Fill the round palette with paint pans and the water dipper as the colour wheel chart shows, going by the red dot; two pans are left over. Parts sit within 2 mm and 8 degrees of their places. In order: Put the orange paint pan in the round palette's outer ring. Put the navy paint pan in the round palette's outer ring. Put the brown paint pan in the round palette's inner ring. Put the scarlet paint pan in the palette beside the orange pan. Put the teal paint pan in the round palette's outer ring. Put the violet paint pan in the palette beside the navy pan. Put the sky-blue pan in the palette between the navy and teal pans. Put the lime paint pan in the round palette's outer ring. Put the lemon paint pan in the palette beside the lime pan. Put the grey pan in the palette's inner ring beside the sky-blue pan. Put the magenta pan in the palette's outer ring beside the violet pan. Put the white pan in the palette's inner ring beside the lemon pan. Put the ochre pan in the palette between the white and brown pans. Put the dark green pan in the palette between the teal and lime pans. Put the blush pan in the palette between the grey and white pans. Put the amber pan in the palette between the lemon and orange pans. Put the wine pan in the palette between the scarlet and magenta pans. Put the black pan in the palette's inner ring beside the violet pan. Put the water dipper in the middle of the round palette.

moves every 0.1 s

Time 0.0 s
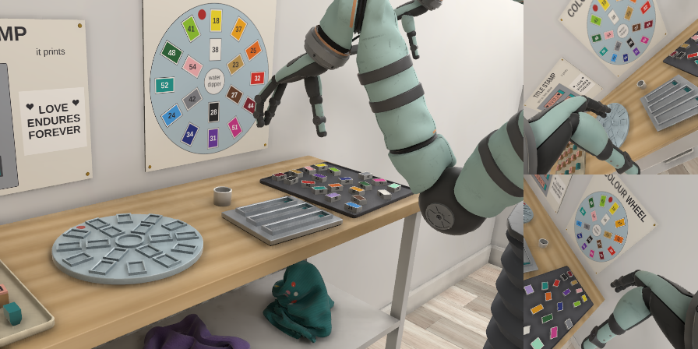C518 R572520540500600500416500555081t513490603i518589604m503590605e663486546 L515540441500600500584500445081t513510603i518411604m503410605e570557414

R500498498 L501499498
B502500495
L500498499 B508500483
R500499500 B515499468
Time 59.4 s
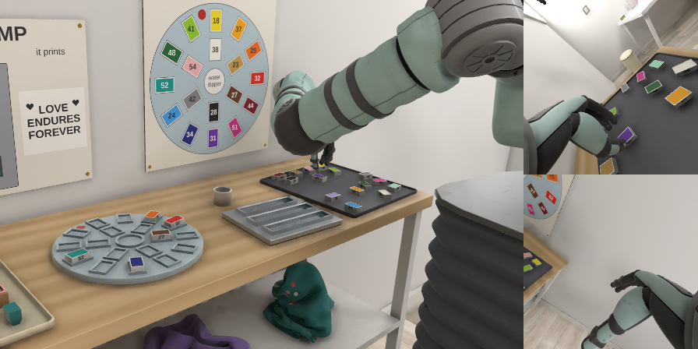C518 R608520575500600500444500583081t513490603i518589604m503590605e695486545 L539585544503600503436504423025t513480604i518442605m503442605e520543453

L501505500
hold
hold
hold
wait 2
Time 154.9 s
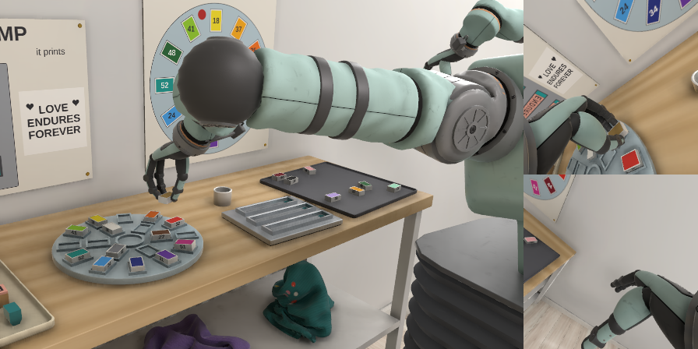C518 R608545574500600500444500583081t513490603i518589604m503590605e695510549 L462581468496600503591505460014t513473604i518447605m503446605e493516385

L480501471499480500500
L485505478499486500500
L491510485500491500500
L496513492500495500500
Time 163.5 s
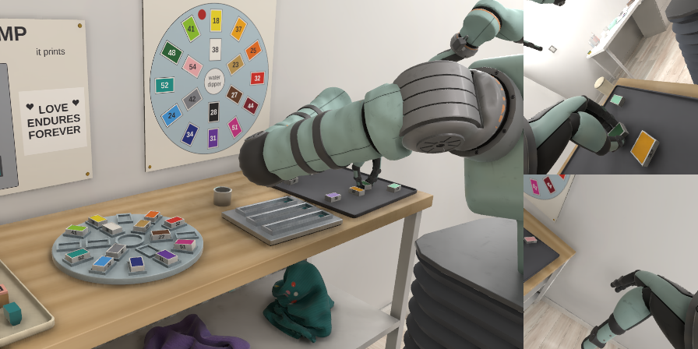C518 R608545575500600500444500583081t513490603i518589604m503590605e695510549 L564591534504600502411504455014t513475604i517448606m503447605e506560461

L500485498i500512496
L498480497500499500500
L495479495500498500500
L492482491500497500500
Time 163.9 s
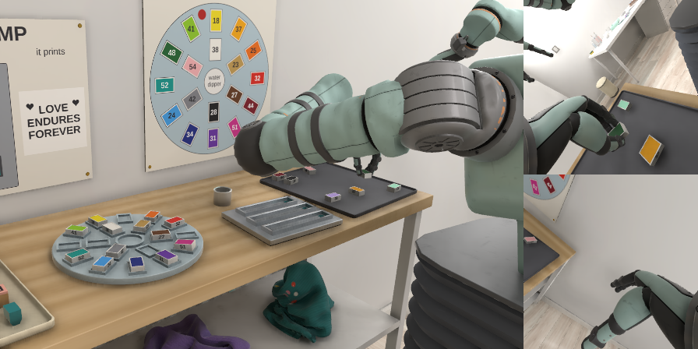C518 R608545575500600500444500583081t513490603i518589604m503590605e695510549 L562584533504600503412504453014t513475604i518449606m503448605e504555461

L486487488500496500500
L481492485500495500500
L477496480500493499500
L472498476500491499500e486502468
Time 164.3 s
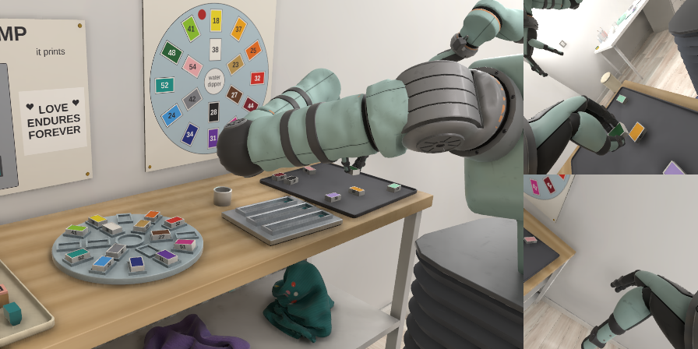C518 R608545575500600500444500583081t513490603i518589604m503590605e695510549 L553581526504600503417505444014t513475604i518449606m503448605e497553453

L467499473500489500500e485501462
L463499470499488500500e485496457
L458499466499487500500e486493450
L453499462500485500500
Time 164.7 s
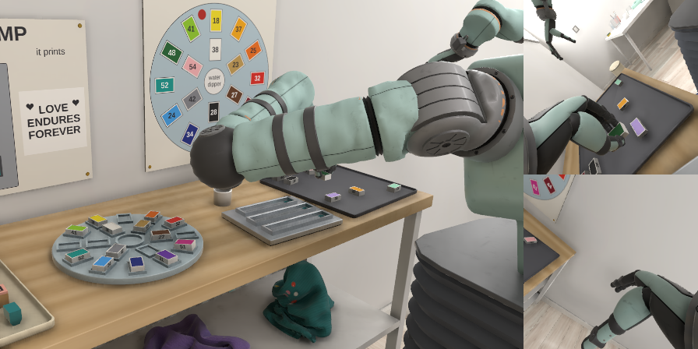C518 R608545575500600500444500583081t513490603i518589604m503590605e695510549 L534581513503600504430505429014t513475604i518449606m503448605e490552432

L449500459499484500500
L447499457499483500500
L446499456499483500500
L445499456499483501500
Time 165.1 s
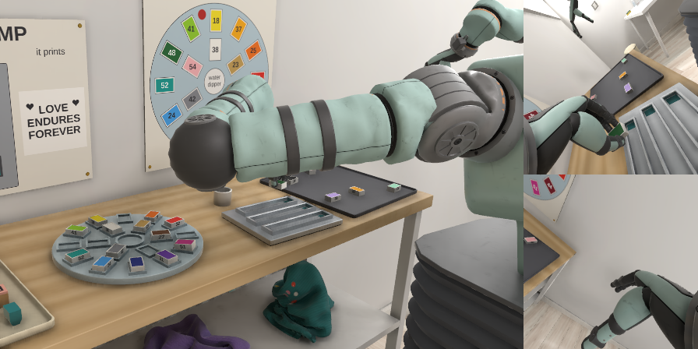C518 R608545574500600500444500583081t513490603i518589604m503590605e695510549 L510581495502600504450505413014t513475605i518449606m503448605e487542404

L445499456500482501500
L445499456500482500500e515469457
L445499456499482500500
L445500456499482500500
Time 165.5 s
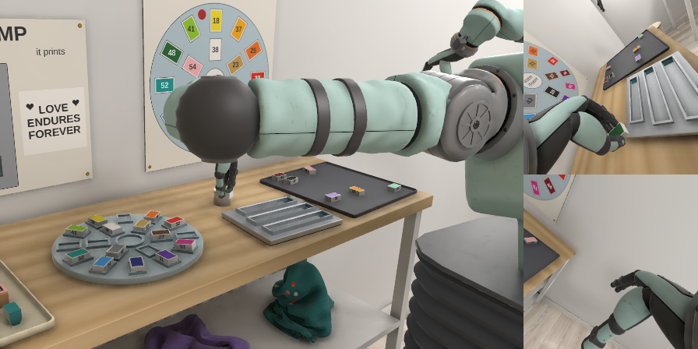C518 R608545574500600500444500583081t513490603i518589604m503590605e695510549 L484581476502600505476505403014t513475605i518449606m503448605e493527384

Re498501500 L445500456499482501500e513484479
Re499500500 L445499457499482501500e512499481
L447499457500483501500e510507485
L449499458500484501500e508508488
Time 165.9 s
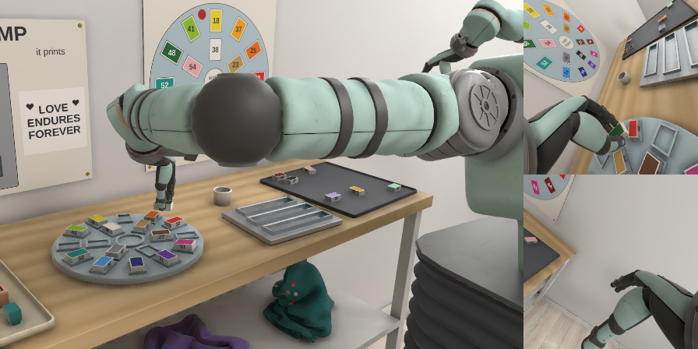C518 R608545574500600500444500583081t513490603i518589604m503590605e695510549 L460581459500600505502505400014t513475605i518449606m503448605e498525375

L453498461499484501500
L458498465499485501500
L464499469499487501500
L468499473499489500500
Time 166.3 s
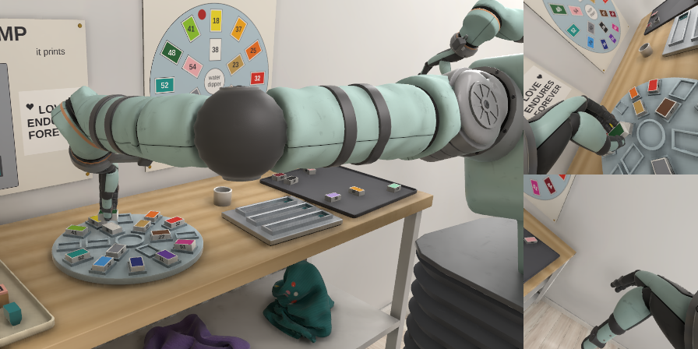C518 R608545574500600500444500583081t513490603i518589604m503590605e695510549 L441581445499600504522505403014t513475605i518449606m503448605e499527373

L473499477500491500500
L478499481500492501500
L483502485499494501500e497501505
L488505488499496501500e496502506
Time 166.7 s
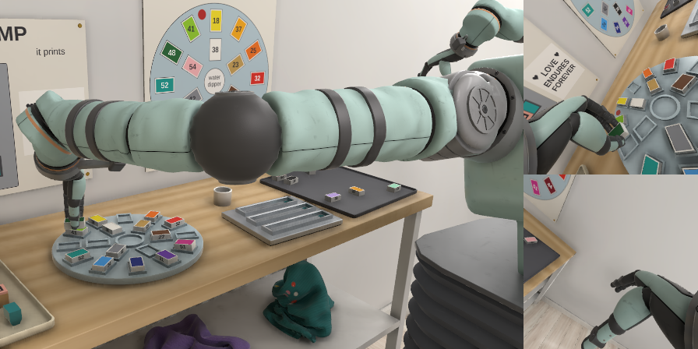C518 R607545574500600500444500583081t513490603i518589604m503590605e695510549 L431582438499600504532504405014t513475605i518449606m503448605e498529375

L493509493500497501500
L497512496
L500510498500499500500
L501507499
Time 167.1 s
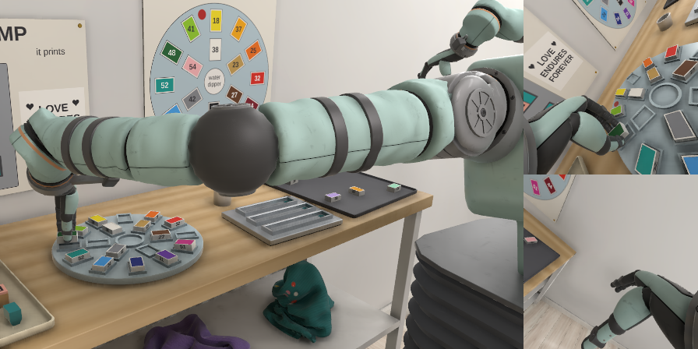C518 R607545574500600500444500583081t513490603i518589604m503590605e695510549 L429587437499600504534504406014t513475605i518449606m503448605e497532375

L501502500
hold
hold
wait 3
L503498500
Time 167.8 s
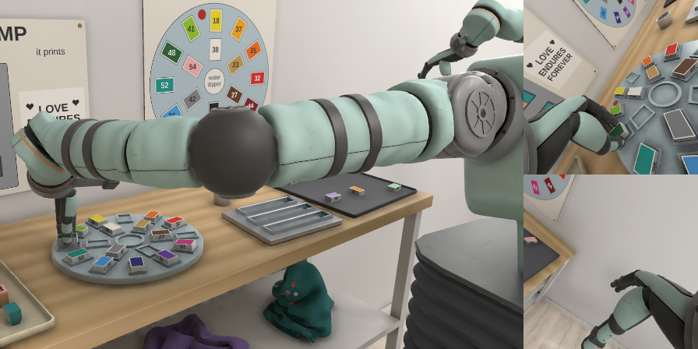C518 R607545574500600500444500583081t513490603i518589604m503590605e695510549 L429588437498600504534504406014t513475605i518449606m503448605e497533376

hold
hold
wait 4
L502499500500499500500
L502500500499498500500
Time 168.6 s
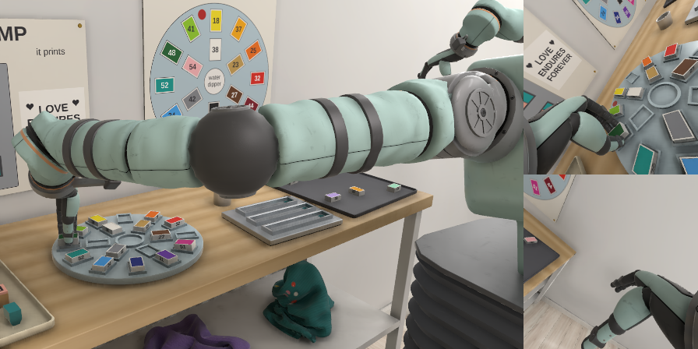C518 R607545574500600500444500583081t513490603i518589604m503590605e695510549 L430588437498600504534504406014t513475605i518449606m503448605e498533375

L502501500
L502502500
L501502500
L501501499
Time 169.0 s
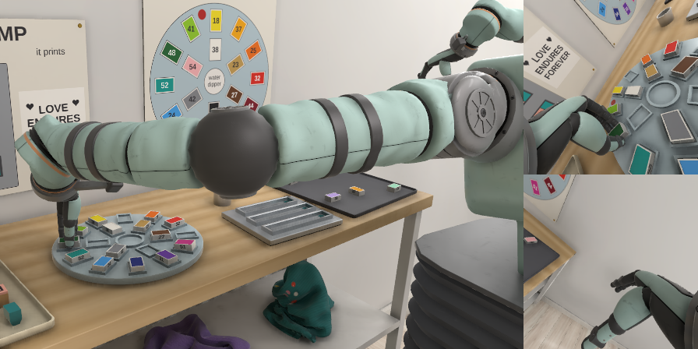C518 R607545574500600500444500583081t513490603i518589604m503590605e695510549 L430590437498600503536503407014t513475605i518449606m503448605e497533376

hold
hold
Lt501487496i499508497m501504498
Lt500496499i500503499m500501499
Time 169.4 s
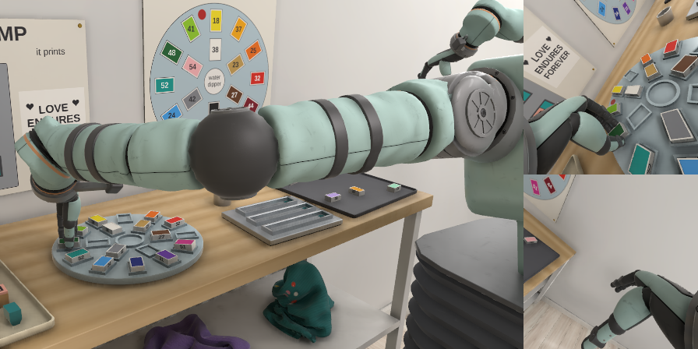C518 R608545574500600500444500583081t513490603i518589604m503590605e695510549 L430590437498600503536504407014t513475605i518449606m503448605e498533375

L502498500t500501500i500499500m500499500
Lt500501500i500499500m500499500
Lt500502500i500498500m500498500
Lt500502500i500498500m500497501
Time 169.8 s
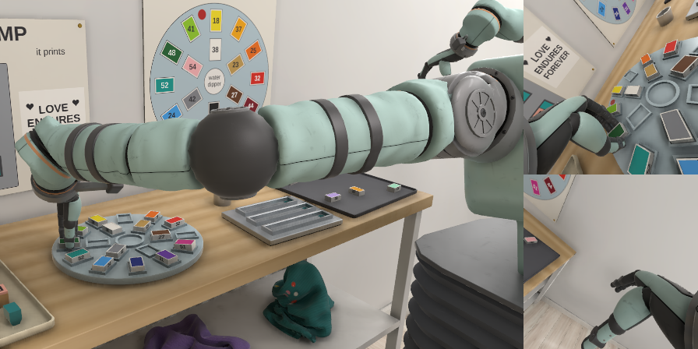C518 R607545574500600500444500583081t513490603i518589604m503590605e695510549 L430590437498600503536503407018t512477605i518447606m503446605e498533375

L501495499t500504500i500494500m500495501
L501491499t500502500i500495500m500496500
L502486501
L504483503500501500500
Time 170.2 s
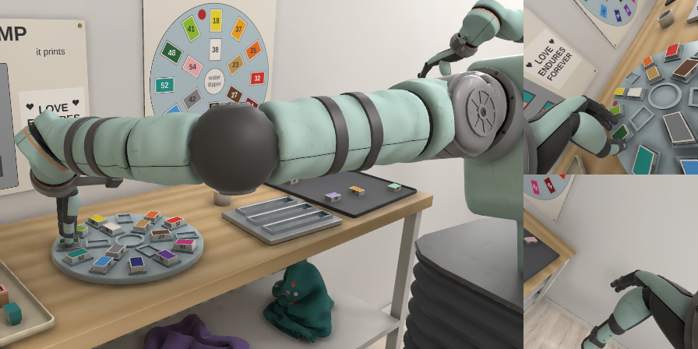C518 R607545574500600500444500583081t513490603i518589604m503590605e695510549 L430587438498600503535503407026t512480605i518442606m503442605e498531375

L507486506500502500500i499500500
L510490510500504500500
L514493515501505500500
L518496520501507500500
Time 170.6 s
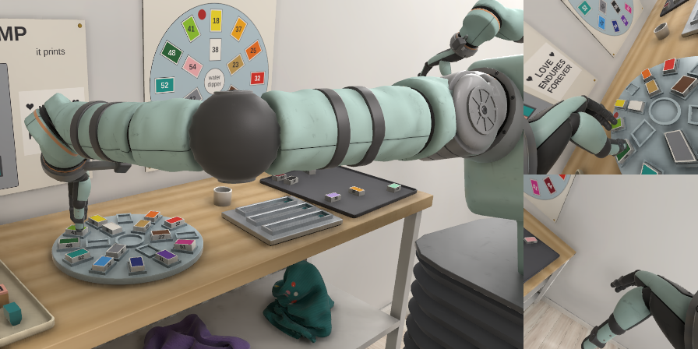C518 R607545574500600500444500583081t513490603i518589604m503590605e695510549 L434583442498600503530504405026t512480605i517441606m503441605e498529375

L522498525500509500500e496496504
L525498529500510500500e495495506
L529498534500512500500
L533498539500513500500
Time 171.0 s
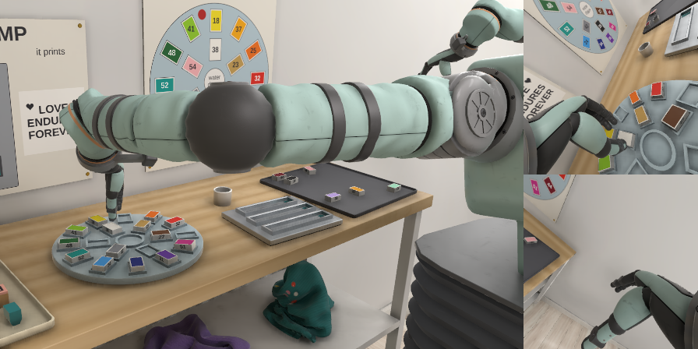C518 R608545574500600500444500583081t513490603i518589604m503590605e695510549 L445583455499600503515503401026t512480605i517442606m503441605e496527378

L536498544501515500500
L539498548501517499500
L541498551501518499500
L543497552501518500500
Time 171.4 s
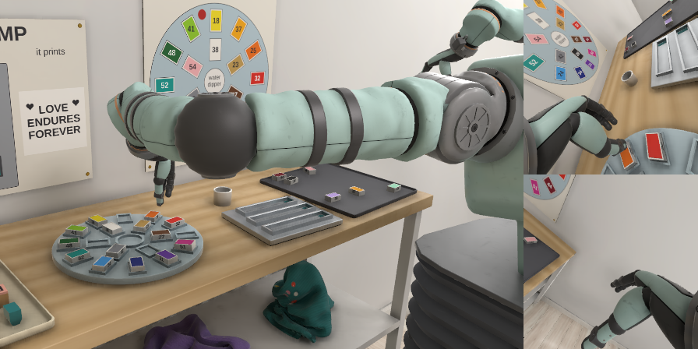C518 R607545574500600500444500583081t513490603i518589604m503590605e695510549 L463583475500600503490503401026t512480605i517442606m503441605e492533387

L544497553501518500500
L543498553501518500500
L543498554501518500500
L543497554501518500500
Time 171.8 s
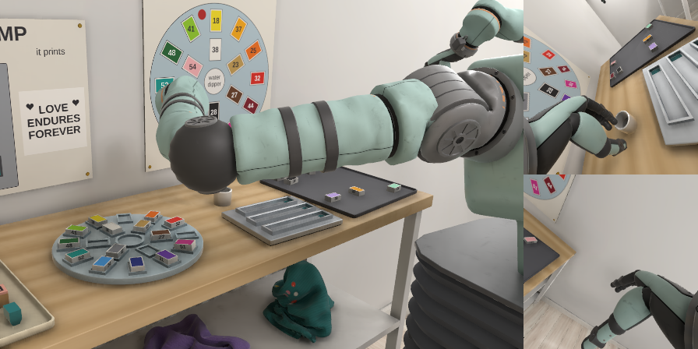C518 R608545574500600500444500583081t513490603i518589604m503590605e695510549 L483583499501600503463503407026t512480605i517442606m503441605e487543405

L543497553501518500500
L544498552501518500500
L543498553501518500500
L542498552500518500500
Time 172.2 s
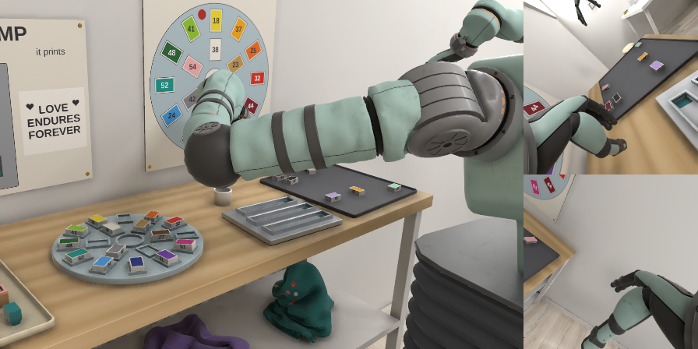C518 R608545574500600500444500583081t513490603i518589604m503590605e695510549 L503583522502600503439504421026t512480605i517442606m503441605e489550432

L540498548500516500500
L537498545501515500500
L533498540501514500500
L530498535501512500500
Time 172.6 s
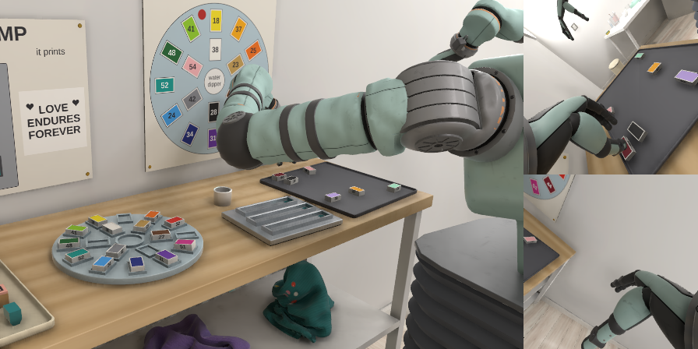C518 R608545575500600500444500583081t513490603i518589604m503590605e695510549 L520583542503600502421503438026t512480605i517442606m503441605e498550457

L525498530501510500500
L521498526501508500500
L517500520501507500500
L513501515501506500500
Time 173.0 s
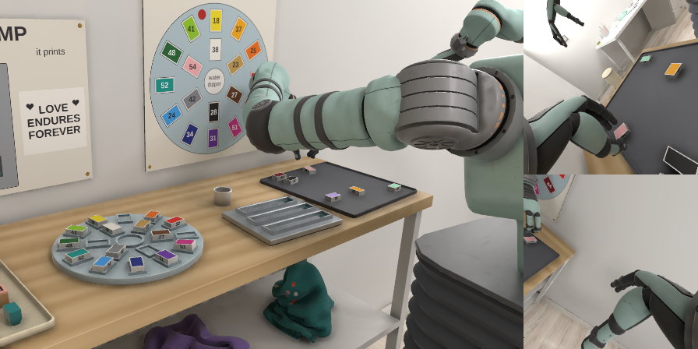C518 R608545575500600500444500583081t513490603i518589604m503590605e695510549 L531583554503600501413504450026t512480605i517442606m503441605e509548472

L509504511501504500500
L506507507501502500500
L503507502
L501504499
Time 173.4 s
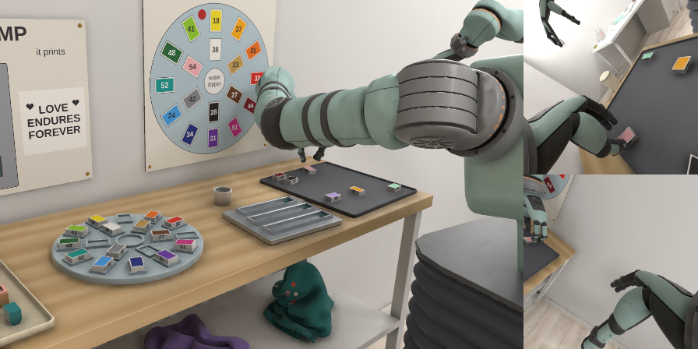C518 R608545575500600500444500583081t513490603i518589604m503590605e695510549 L534586558504600502411504454026t512480605i517442606m503441605e514548476

L500501498
hold
hold
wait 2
L499499498
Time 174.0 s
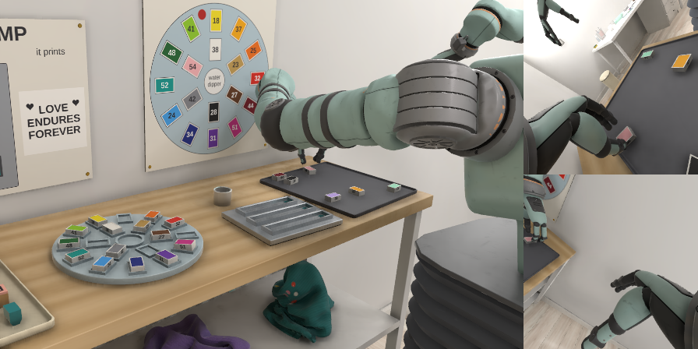C518 R608545575500600500444500583081t513490603i518589604m503590605e695510549 L534587558504600502411504454026t512480605i517442606m503441605e514548476

L499499497
hold
hold
hold
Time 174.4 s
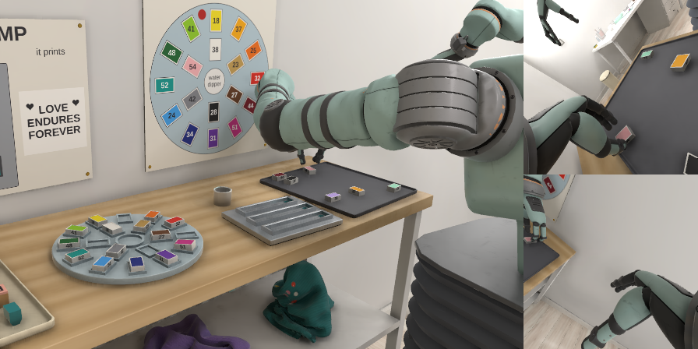C518 R608545575500600500444500583081t513490603i518589604m503590605e695510549 L534587557504600502411504454026t512480605i517442606m503441605e514548476

L500504498
L499509497
L499509497
L500508498t500496500i500504500m500503500
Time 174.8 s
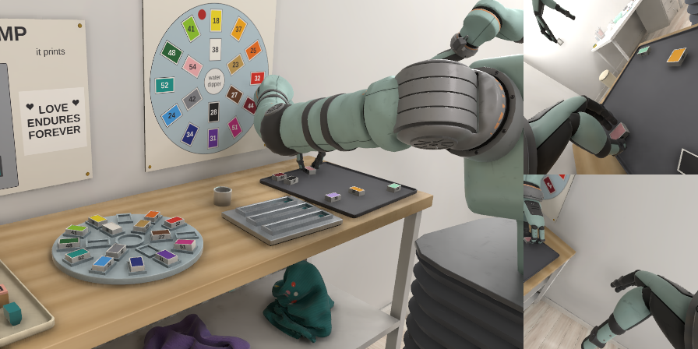C518 R608545575500600500444500583081t513490603i518589604m503590605e695510549 L533591557504600502411504454026t512480605i517442606m503441605e514550475

L501505498t500494500i500507500m500505500
L501501498500501500500m500505500
Lt500495500i500507500m500505500
L500498499t501500500i500502500m500505500
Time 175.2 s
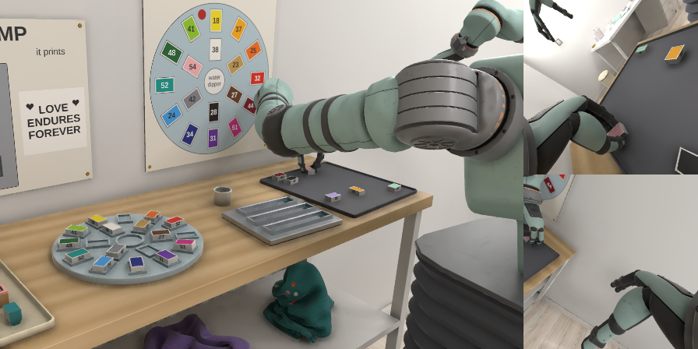C518 R608545575500600500444500583081t513490603i518589604m503590605e695510549 L533592557504600502411504455016t512476605i517448606m503447606e515551476

Lt501493498i500505498m500501499
Lt501486495i500508496m500502498
L500498498t501481494i500511496m500503498
L500495498
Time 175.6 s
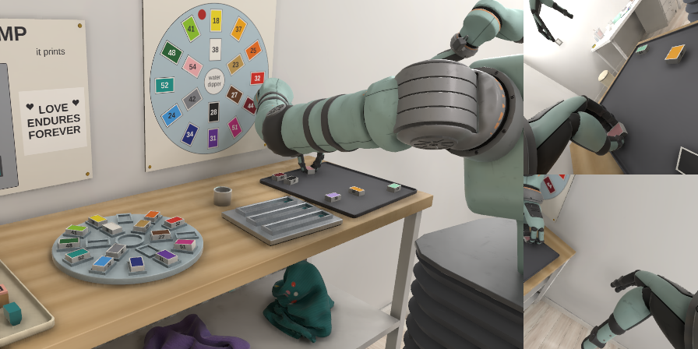C518 R608545575500600500444500583081t513490603i518589604m503590605e695510549 L533592557504600502411504455014t512474604i518448605m503446605e515550476

L500491498t502484495i499512496m501505498
L500486497
L499481496500499500500
L496479492500497500500
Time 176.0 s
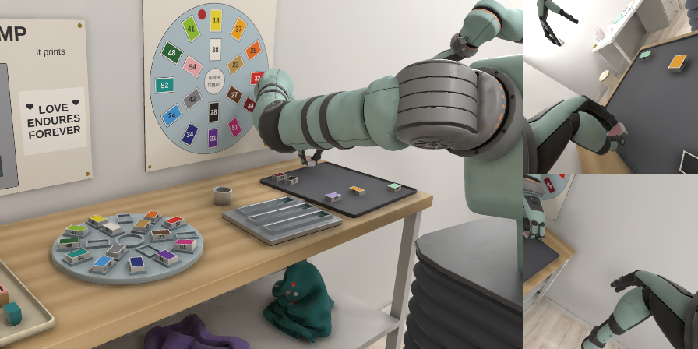C518 R608545575500600500444500583081t513490603i518589604m503590605e695510549 L533586556503600502411504454014t512474604i518448606m504447605e513549475

L493480488500496499500
L487486482500495499500
L483492476500493500500
L479496470500490500500
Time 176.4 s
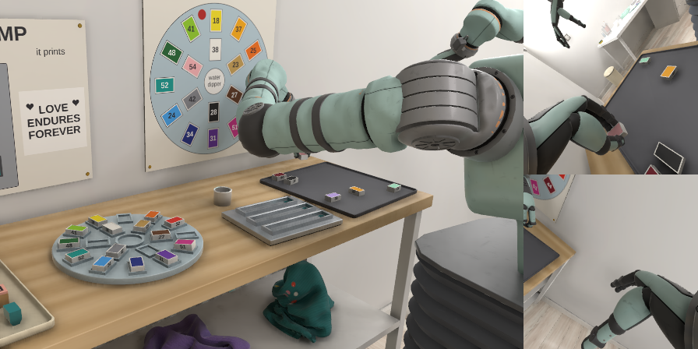C518 R608545575500600500444500583081t513490603i518589604m503590605e695510549 L526581548503600503417504445014t512474604i518448606m504447605e505549467

L475498465500489499500
L471499459500487499500
L467499454500484500500
L463499448499483500500
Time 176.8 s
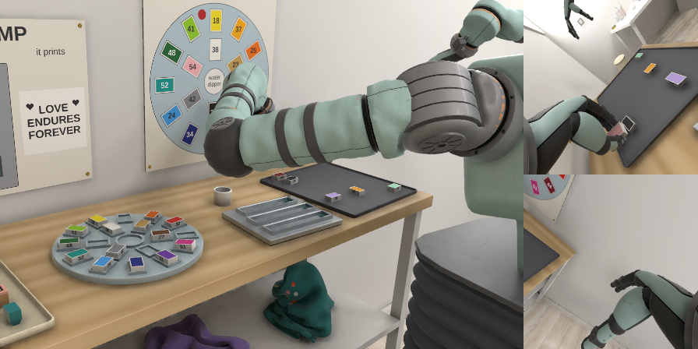C518 R608545575500600500444500583081t513490603i518589604m503590605e695510549 L512581530502600504431505428014t512474604i518448606m504447605e493551445

L459499444499482499500
L458499442499480499500
L458499441499480499500
L457499440500480500500
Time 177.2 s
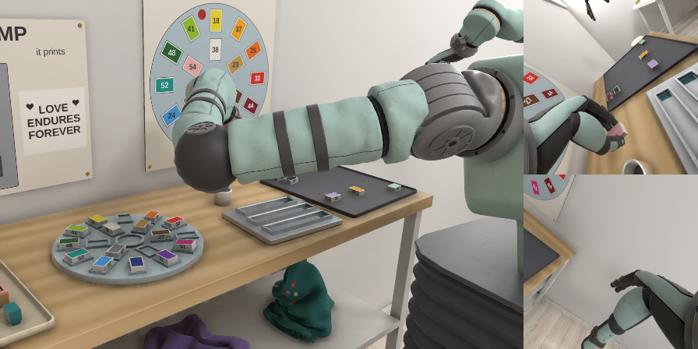C518 R608545574500600500444500583081t513490603i518589604m503590605e695510549 L492581506502600505456505411014t512474604i518448606m504447605e487547415

L457499441500480500500
L458499441499480499500
L457499441499480500500e513464452
L458499442499480500500e515463460
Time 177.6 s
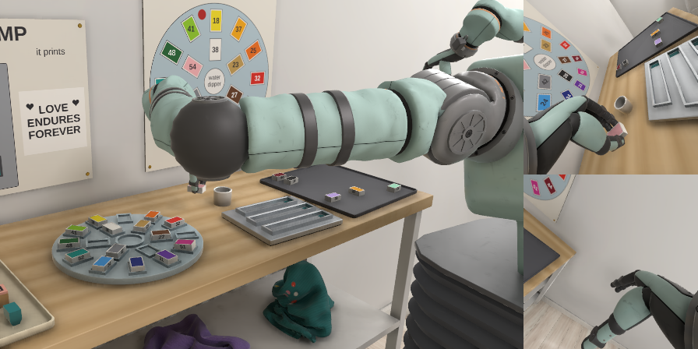C518 R608545574500600500444500583081t513490603i518589604m503590605e695510549 L472581480501600505485505401014t512474604i518448606m504447605e490533390

L458499442499480500500
L461499445499482500500
L464499449499483501500
L467499454500484501500
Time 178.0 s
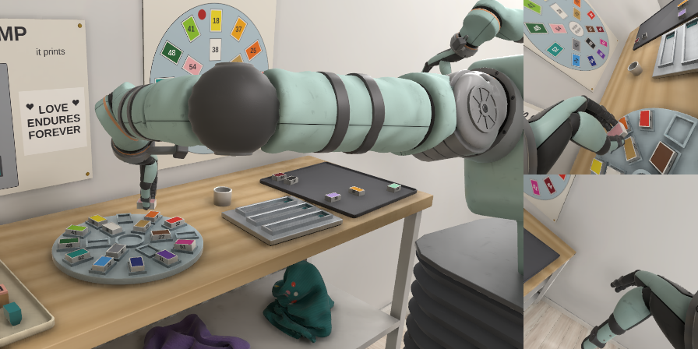C518 R608545574500600500444500583081t513490603i518589604m503590605e695510549 L454581458500600505512505401014t512474604i518448606m504447605e497523377

L472498459500486500500
L476498465499488500500
L480499471499490501500
L485502477499492501500
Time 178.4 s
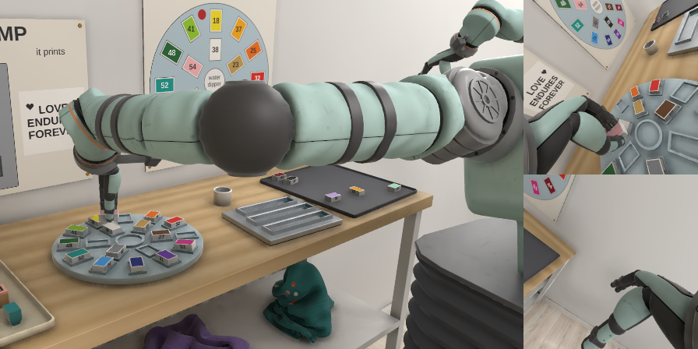C518 R607545574500600500444500583081t513490603i518589604m503590605e695510549 L443581444499600505529505404014t512474604i518448606m504447605e501526371

L490505483499494500500t503484495
L494509490
L497513495500498500500
L499510497
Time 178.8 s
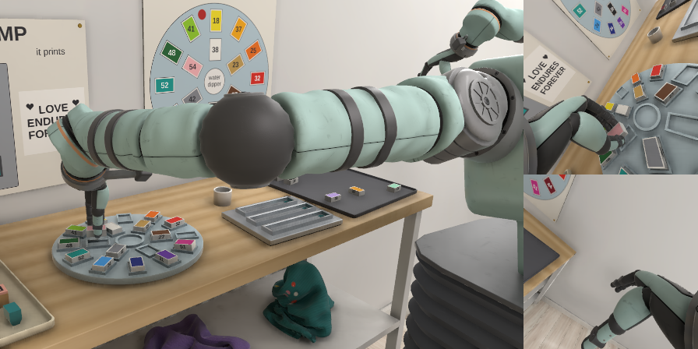C518 R607545574500600500444500583081t513490603i518589604m503590605e695510549 L440586441499600504534504406014t513474604i518448606m504447605e501528370

L501506499
hold
hold
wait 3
L502498501
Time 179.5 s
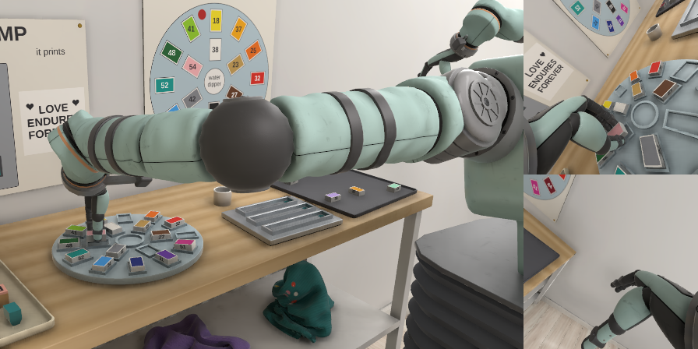C518 R607545574500600500444500583081t513490603i518589604m503590605e695510549 L440588441499600504534504406014t513474604i518448606m504447605e501529370

L503498501
hold
hold
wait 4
L501499499499500500500
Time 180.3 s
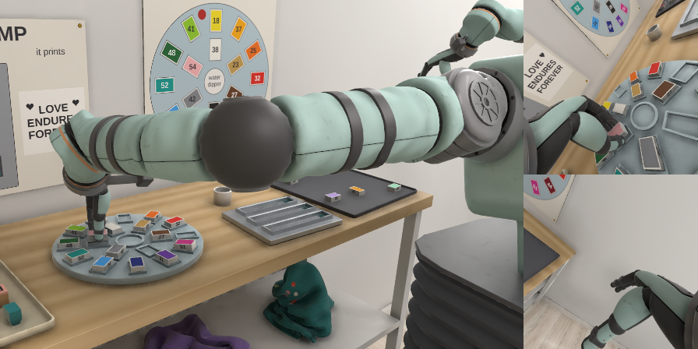C518 R607545574500600500444500583081t513490603i518589604m503590605e695510549 L440588441499600504534504406014t513474604i518448606m504447605e501529370

L501500499499499500500
L502502499499499500500
L502503499
L501502500
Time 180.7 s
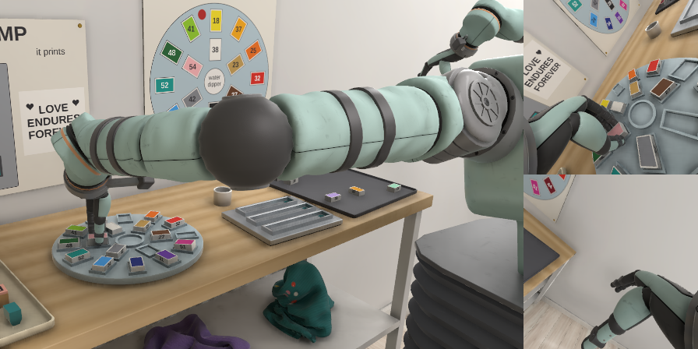C518 R607545574500600500444500583081t513490603i518589604m503590605e695510549 L440590441499600503535503406014t513474604i518448606m504447605e501529371

L501502500
hold
hold
hold
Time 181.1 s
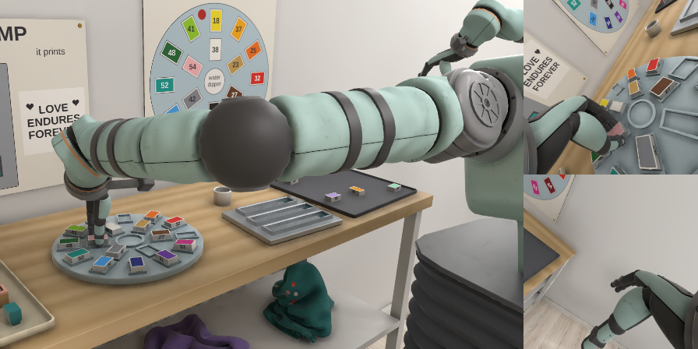C518 R608545574500600500444500583081t513490603i518589604m503590605e695510549 L440590441499600503535503406014t513474604i518448606m504447605e500530371

Le501516499
Le504530498
Lt501488496i500508497m500503499e503528500
Lt500497499i500502499m500501500e502518501
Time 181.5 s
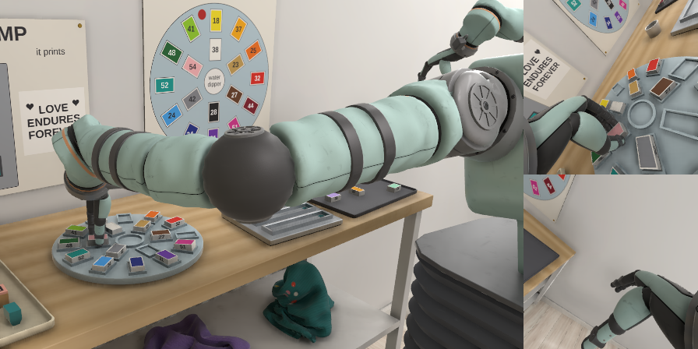C518 R608544574500600500444500583081t513490603i518589604m503590605e695510549 L440590441499600503535503406014t513474604i518448605m504447605e502538370

L501499499t500501500i500499500m500499500e500511502
Lt500501500i500499500m500499500e501507501
Lt500501500i500498500m500498500
Lt500502500i500497500m500496500
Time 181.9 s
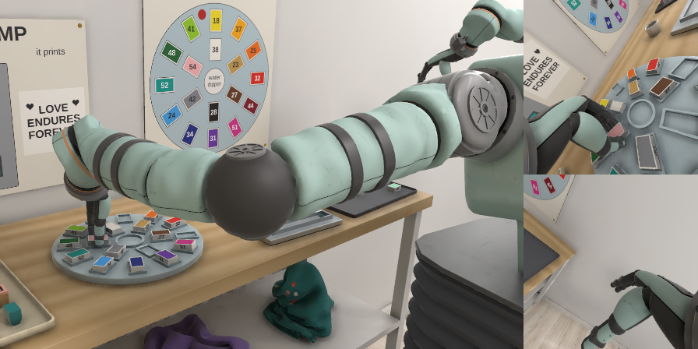C518 R608545574500600500444500583081t513490603i518589604m503590605e695510549 L440590441499600503535503406018t513477605i518446605m504446604e502542370

L501498499t500504500i500496500m500495501
L501495499m500495501
L502491500t500502500i500497500m500499500
L503486501
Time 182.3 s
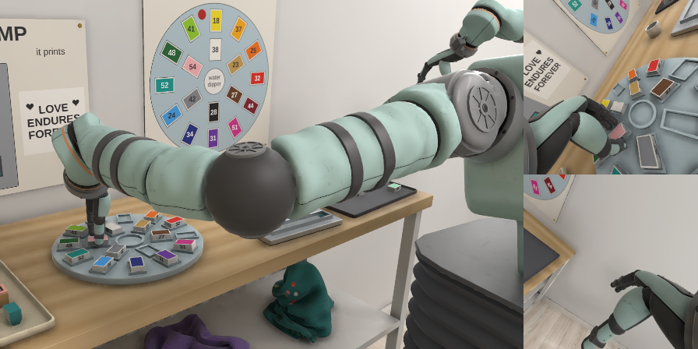C518 R607545574500600500444500583081t513490603i518589604m503590605e695510549 L440589441499600502535503406026t513480605i518442605m504441605e502541370

L505483503500501500500i500499500m500501500
L510485506500503500500
L515489510500504500500t500499500
L520494515500506500500
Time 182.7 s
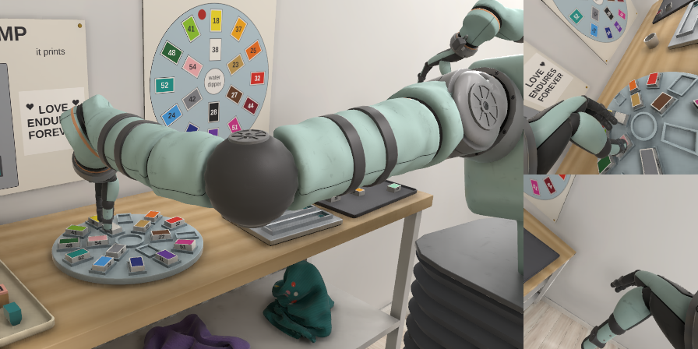C518 R608545574500600500444500583081t513490603i518589604m503590605e695510549 L444583444499600502531503405026t513480605i518441605m504442605e502537369

L526497519500508500500
L532498523501509499500
L537498527501511499500
L543498532500513500500
